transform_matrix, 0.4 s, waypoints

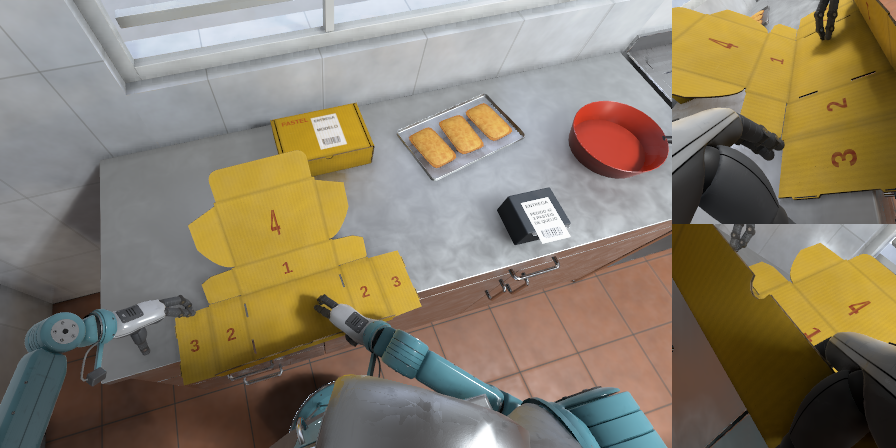R 313 -19 901, 18 16 -97, 83 50 24, 96, tips 16 -7 123, 21 106 124, 4 109 125. L 390 347 936, -14 -10 -99, -53 85 -1, 96, tips 16 12 123, 22 -106 124, 4 -106 125. Base. Camera 147 39 1777, 43 -13 -89, -26 -97 1
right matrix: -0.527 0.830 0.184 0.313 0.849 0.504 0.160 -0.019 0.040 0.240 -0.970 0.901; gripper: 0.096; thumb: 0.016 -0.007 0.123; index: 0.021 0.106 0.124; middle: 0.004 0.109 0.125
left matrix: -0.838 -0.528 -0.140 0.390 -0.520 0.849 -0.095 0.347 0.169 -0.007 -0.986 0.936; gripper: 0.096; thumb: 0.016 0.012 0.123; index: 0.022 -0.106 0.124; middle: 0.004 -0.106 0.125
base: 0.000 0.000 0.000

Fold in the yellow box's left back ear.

right matrix: -0.525 0.842 0.122 0.312 0.850 0.510 0.133 -0.022 0.050 0.174 -0.984 0.887; gripper: 0.084; index: 0.021 0.106 0.125; middle: 0.004 0.094 0.128
left matrix: -0.825 -0.545 -0.148 0.478 -0.537 0.838 -0.095 0.339 0.176 0.001 -0.984 0.930; thumb: 0.016 0.013 0.123; index: 0.021 -0.107 0.124
